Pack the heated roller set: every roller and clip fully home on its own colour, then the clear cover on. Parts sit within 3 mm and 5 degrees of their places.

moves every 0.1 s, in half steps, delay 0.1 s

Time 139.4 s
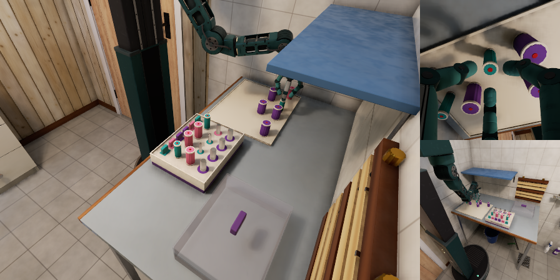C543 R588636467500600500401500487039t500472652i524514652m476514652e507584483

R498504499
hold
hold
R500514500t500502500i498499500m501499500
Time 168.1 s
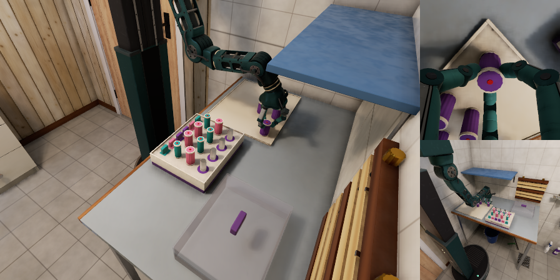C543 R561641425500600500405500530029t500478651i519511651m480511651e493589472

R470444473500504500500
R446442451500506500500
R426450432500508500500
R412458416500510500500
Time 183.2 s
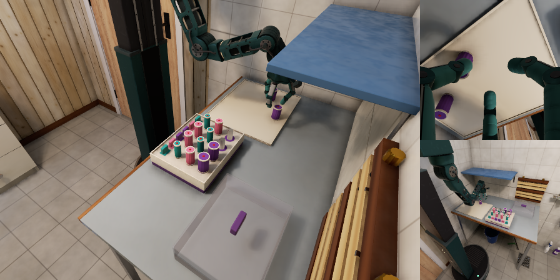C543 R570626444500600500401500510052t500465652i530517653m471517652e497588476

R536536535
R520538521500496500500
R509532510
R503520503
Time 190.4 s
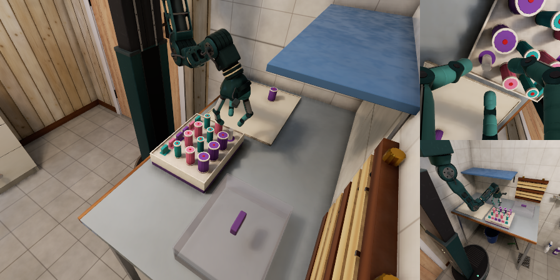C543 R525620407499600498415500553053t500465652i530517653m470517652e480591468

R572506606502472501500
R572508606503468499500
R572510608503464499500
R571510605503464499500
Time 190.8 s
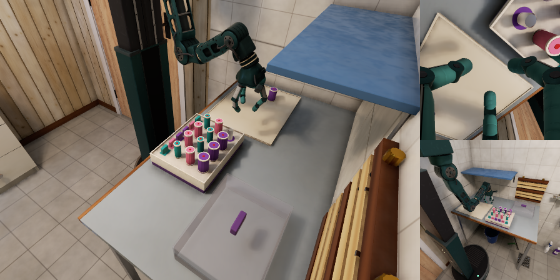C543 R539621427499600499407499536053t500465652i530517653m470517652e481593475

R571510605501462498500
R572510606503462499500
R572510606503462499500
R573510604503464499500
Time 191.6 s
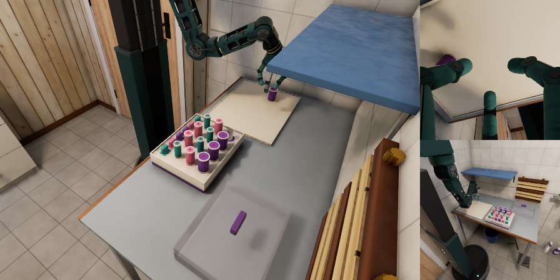C543 R571626474499600499402499482053t500465652i530517653m470517652e494591487

R556520582503482499500
R545530565501488498500
R530538544501492498500
R518540526503494499500
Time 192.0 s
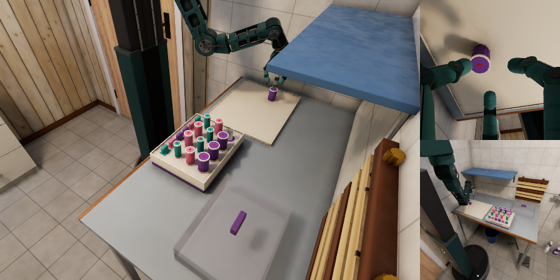C543 R580631488499600499404499472053t500465652i530517653m470517652e500589490

R508532512
R503520503
R501510498
hold
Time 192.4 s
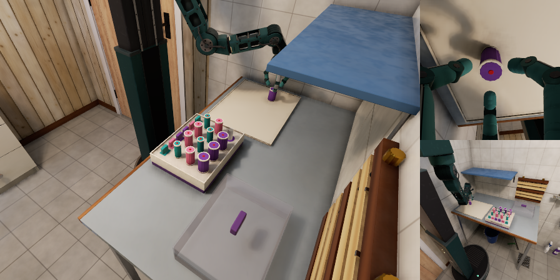C543 R582636491500600500405500470053t500465652i530517653m470517652e501588491

hold
hold
R500514500t500505500i495497500m504497500
R500526500t500511500i490494500m509495500
R498528499t500511500i490494500m510494500
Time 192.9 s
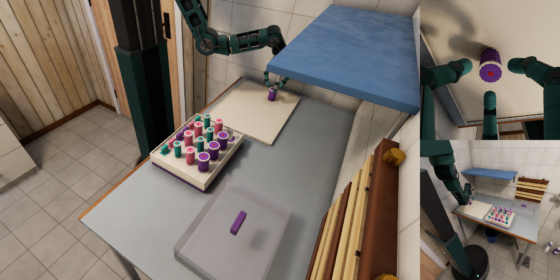C543 R582639490500600500405500470047t500468652i528516653m472516652e500589491

R500518500t500503499i495497498m505497498
R500510500t500510496i485492493m514492494
Rt500517492i478487487m522487488
Rt500519492i477487488m523487488
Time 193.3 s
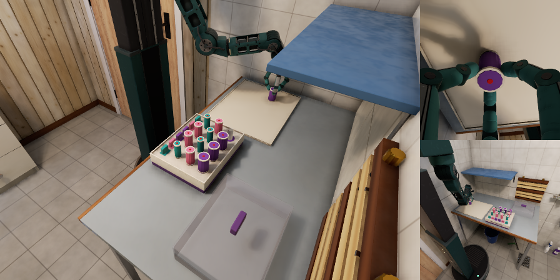C543 R582642490500600500405500470030t500476651i520512651m480512651e500589491

Rt500515493i481489490m519489490
hold
R500498500m518489491
R500488500
R499476497
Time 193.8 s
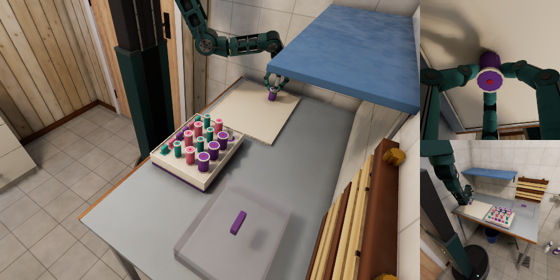C543 R582641490500600500405500470029t500477651i520511651m480511651e500589491

R491458486498504499500
R481448471500508500500
R464448449500512500500
R449454426500518500500t500517493i479487489m521487489
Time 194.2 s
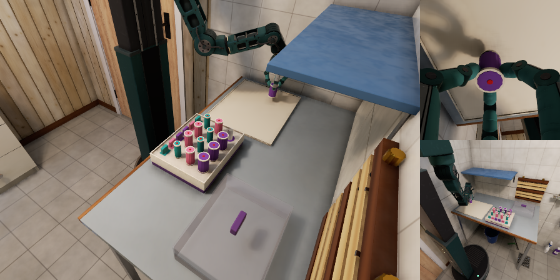C543 R579633486500600500404500474029t500477651i520511651m480511651e499589491

R437462409500526500500t500519491i477486486m523486486
R432468400499530502500t500521489i474484484m526485484
R429474397499536502500t500520490i475485485m525485485
R430476400499538502500i475485485m524485485
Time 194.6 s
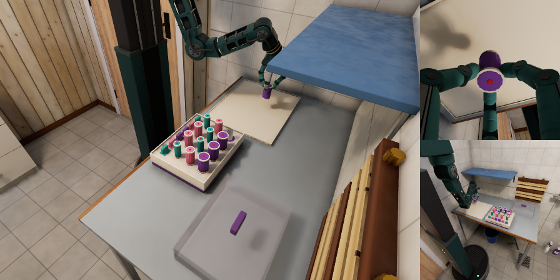C543 R566625467501600500400501492029t500477651i520511651m480511651e491592486

R430474400499540502500i476485485m524485485
R431474398499542502500
R431474398499542502500
R431474398499542502500
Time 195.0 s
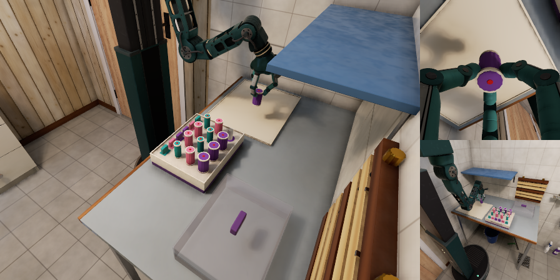C543 R549619443500600500403500526029t500477651i520511651m480511651e484593480

R432474398500540500500i476485485m524485485
R432474398498536499500i476485485m524485485
R433478403497530501500t500517492i479486488m521487488
R437482409499526502500t500514494i483488491m517489491
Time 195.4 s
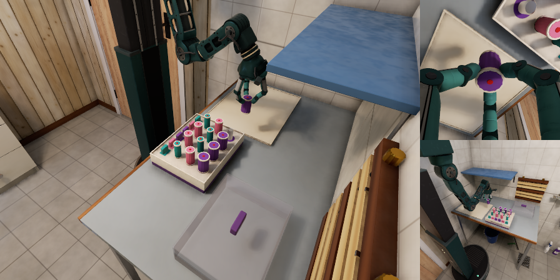C543 R536614425501600500412501548029t500477651i520511651m480511651e483593475

R445494421499520502500i484489492m516489492
R455506433499514502500t500513494i484489491m516489491
R469522453499508502500i484489491m516489491
R480530473497506501500i484489491m516489491
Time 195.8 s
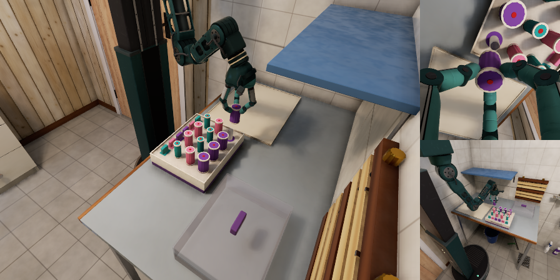C543 R525615408500600501420500560029t500477651i520511651m480511651e481591467

R492528488i484489491m516489491
R499520497i484489491m516489491
R500510500500500500500i484489491m516489491
R500504500i484488491m516489491
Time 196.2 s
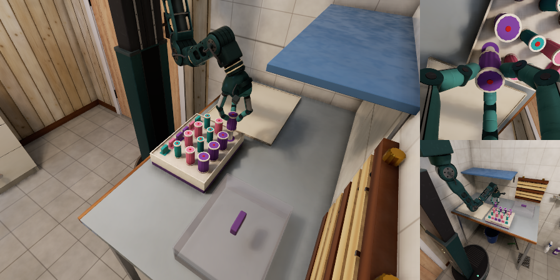C543 R524619406500600500421500561029t500477651i520511651m480511651e479591468

R500500500i484488491m516489491
Ri484488492m516489491
Ri484488492m516489491
R500504500502500501500i484488492m516489491
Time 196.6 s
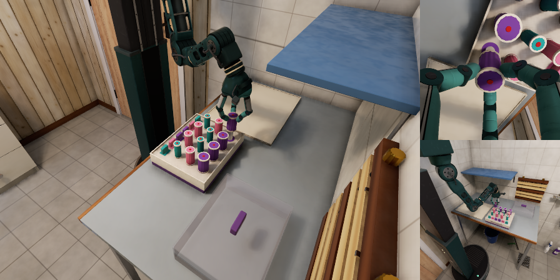C543 R523620406500600500421500561029t500477651i520511651m480511651e479591468

R500510500i484488491m516489491
R500516500503500499500i485488491m516489491
R499524502i485488491m515489491
R500532500i485488492m515489492
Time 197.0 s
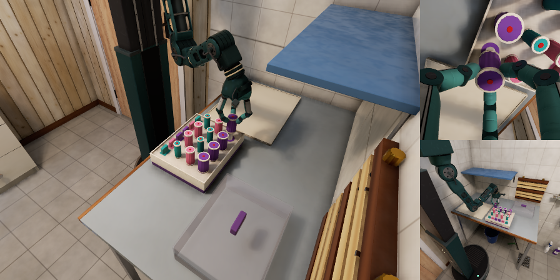C543 R524622406500600501421499561029t500477651i520511651m480511651e479591468

R500536500i485488492m515489492
R499534502i485488492m516489492
R499530502i485488491m516489491
R500522500i485488491m516489491
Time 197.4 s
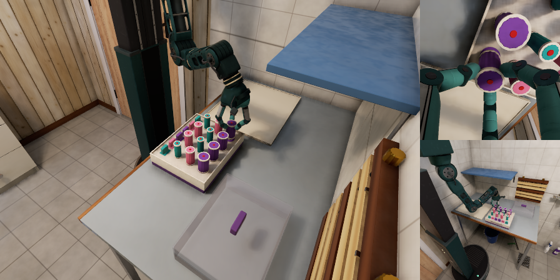C543 R523629407500600502421499561029t500477651i520511651m480511651e478592470

R500512500i485488491m515489491
R500506500i485488492m515489492
Ri485488492m516488492
Rt500515494i484487491m517487491
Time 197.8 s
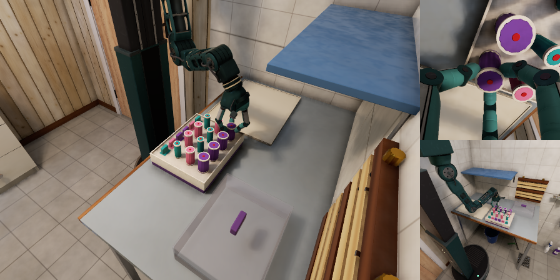C543 R523632406500600501421499561029t500477651i520511651m480511651e477593471

Rt500517492i481485489m520486488
Rt500514494i484488491m516489491
R500500500t500505498i495496498m506496498
Rt500499500i501500500m499500500
Rt500499500i501501500m499501500
R500500500t500498500i501501500m499501500
Rt500498500i501501500m498501500
R500496500t500495500i505503500m495503500
R500486500t500495500i505503500m495503500
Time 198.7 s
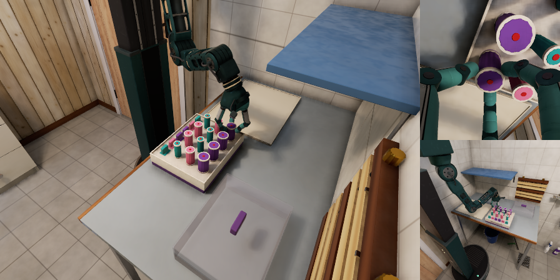C543 R523631407500600502421499561036t500474652i522513652m478513652e477593471

R502470501t500496501
R505454504500496500500m498501501
R512444509500492500500t500498501i501501501
R521450517500490500500t500499500
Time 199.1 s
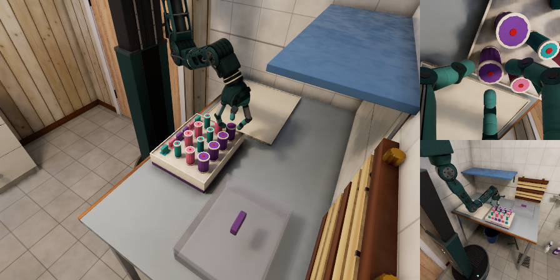C543 R524624407500600501420499560046t500469652i527516652m473516652e479592469

R531460525500486500500m499500500
R541472533502484501500
R544480536502484501500
R540486535500488500500
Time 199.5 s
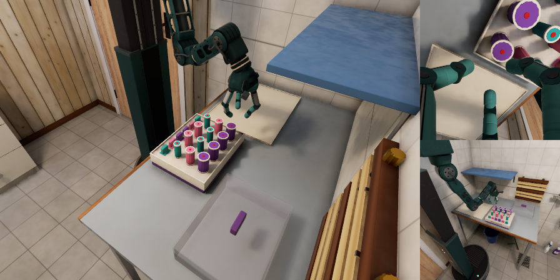C543 R530617412500600501415499552048t500468652i528516653m472516652e482591468

R534490528500492500500
R524492520
R515496512500498500500
R505498504
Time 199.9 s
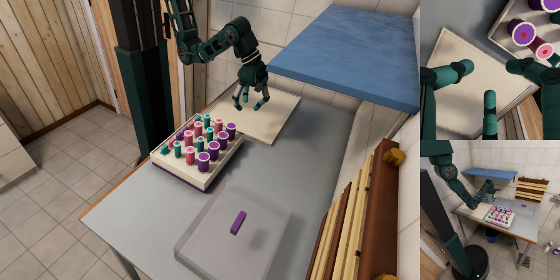C543 R537614418500600501412499547048t500468652i528516653m472516652e485590469

hold
hold
R500500500 B500500499
B500500494
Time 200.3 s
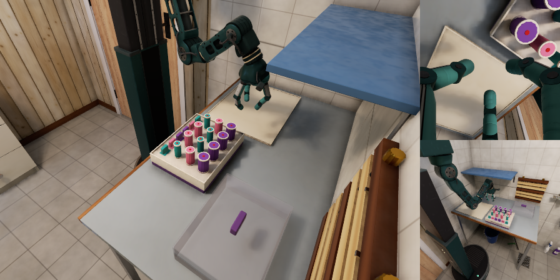C543 R538614418500600501411499546048t500468652i528516653m472516652e485590469

B499500488
B499500481
B498500475
R498500499 B498500468
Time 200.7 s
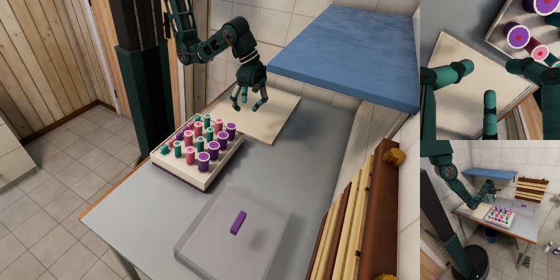C543 R534614415500600501413499550048t500468652i528516653m472516652e484590468

B498500462
R498500499 B498500457
B497500451
B496500446
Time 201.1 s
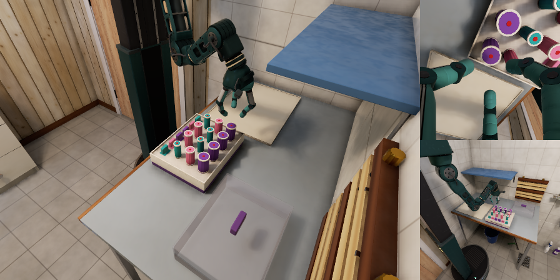C543 R522614406500600501420499560048t500468652i528516653m472516652e479590465

B496500441
B496500436
R498500499 B496500432
B495500428
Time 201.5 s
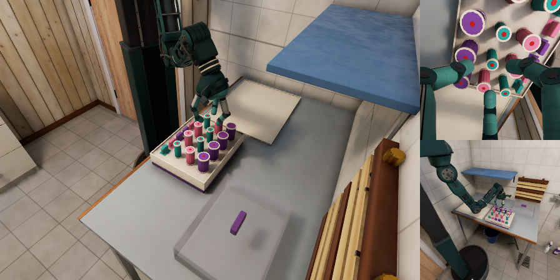C543 R502614396500600501431499573048t500468652i528516653m472516652e470590461

B495500425
B495500421
B495500419
B495500416
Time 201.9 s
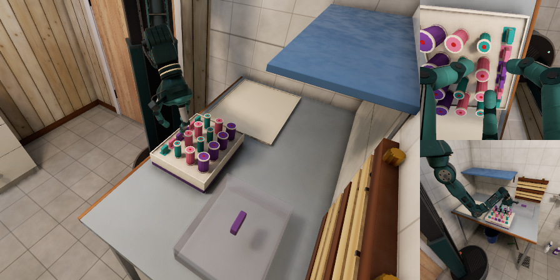C543 R474614387500600501449499586048t500468652i528516653m472516652e458590458

B495500414
B495501412
B494501411
B494500412
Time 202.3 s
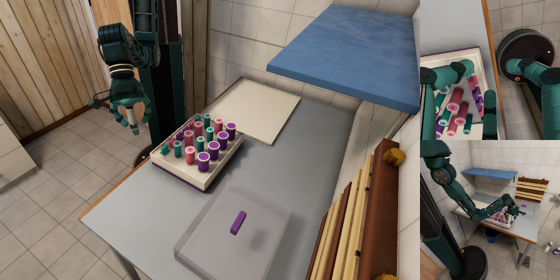C543 R442614386501600501473499596048t500468652i528516653m472516652e444590458

B494500412
B495500412
B495501412
R500500500 B495501414
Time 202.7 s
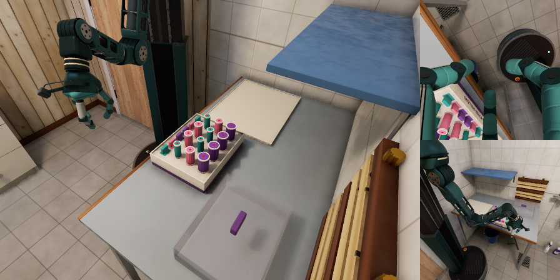C543 R409614393501600501498499600048t500468652i528516653m472516652e430590462

B494500417
B494500419
B495500422
B496500425
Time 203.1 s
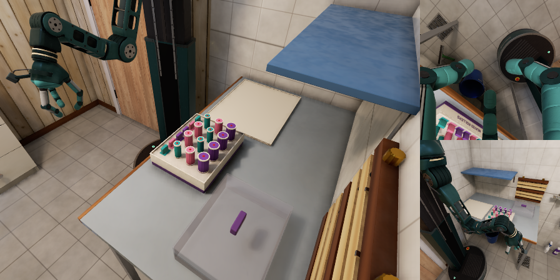C543 R381614407501600501522499598048t500468652i528516653m472516652e418590469

B496500430
B496500434
R501500498 B496500439
B496500443
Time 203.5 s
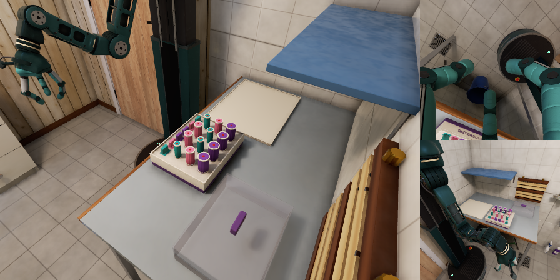C543 R361614423501600500541499591048t500468652i528516653m472516652e410590477

B496500448
B497500454
B497500460
R501500498 B498500466
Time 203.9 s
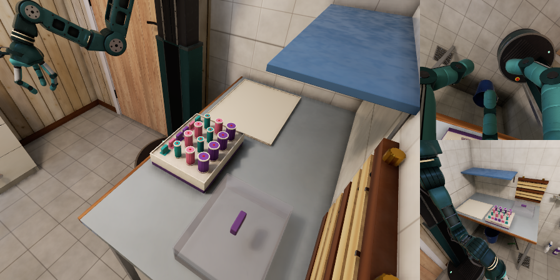C543 R348614439501600500555499583048t500468652i528516653m472516652e404590486

B498500471
R503500499 B499500478
B499500484
B499500491
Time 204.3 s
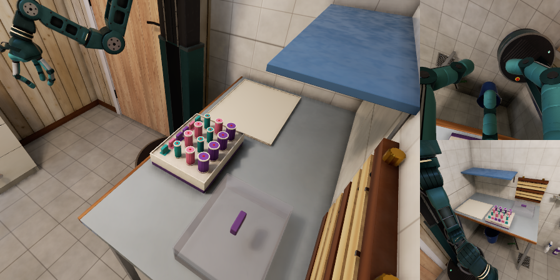C543 R343614446501600500561499579048t500468652i528516653m472516652e402590489

R501500498 B500500498
B505500507
B513500517
B522501528
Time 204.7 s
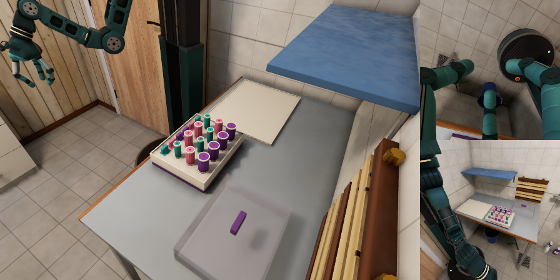C543 R343614445501600500561499579048t500468652i528516653m472516652e402590489

B530501539
R497504492 B537502548
B543502557
B549503564
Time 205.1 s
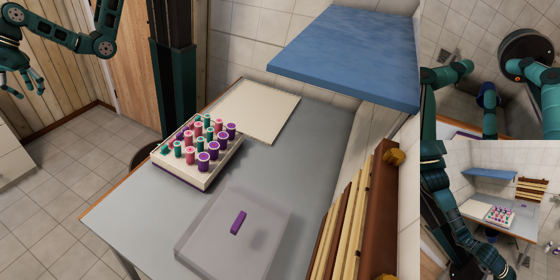C543 R343614423501600500551499586048t500468652i528516653m472516652e397590476

B554504569
R501500496 B559504574
B562505578
B564505581
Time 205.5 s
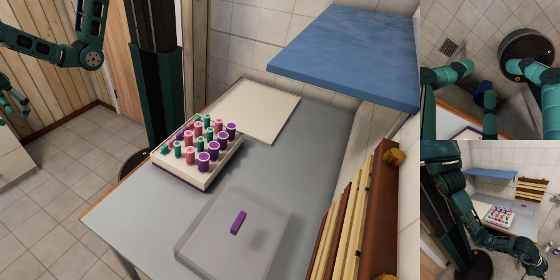C543 R350614387501600500532499595048t500468652i528516653m472516652e392590450

B565505582
B565505580
B563505580
B561505577
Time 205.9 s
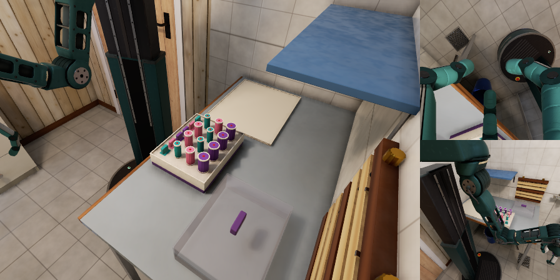C543 R371614341501600501505499600048t500468652i528516653m472516652e395590410

B557505572
B553504566
B548503558
B542503550
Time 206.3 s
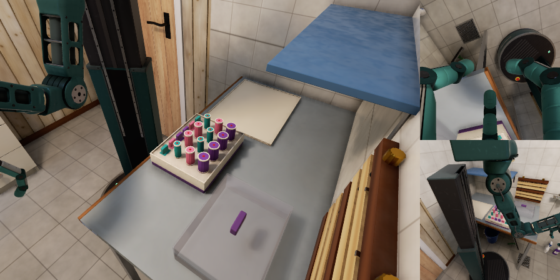C543 R394615312501600501485499599048t500468652i528516653m472516652e403590385

B534502543
R499498504 B527502534
B519501523
B511501514
